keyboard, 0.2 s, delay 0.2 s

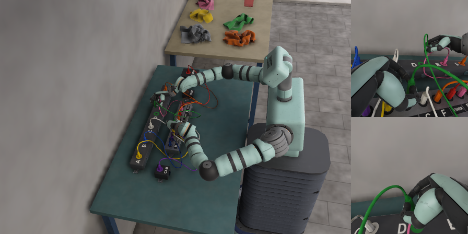R -189 1299 1457, -46 55 -70, -84 0 55, 2, tips 14 28 90, 15 48 91, 5 38 52. L -74 1319 1343, 14 57 81, 99 -3 -15, 3, tips 15 -27 90, 15 -49 92, 5 -37 53. Base. Camera 2275, -4 69 72, 100 5 0

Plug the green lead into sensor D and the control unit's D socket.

R> f10 x2 thumb -1 -5 2 index -1 4 4 L> a1 f7 x3 thumb 0 -1 0
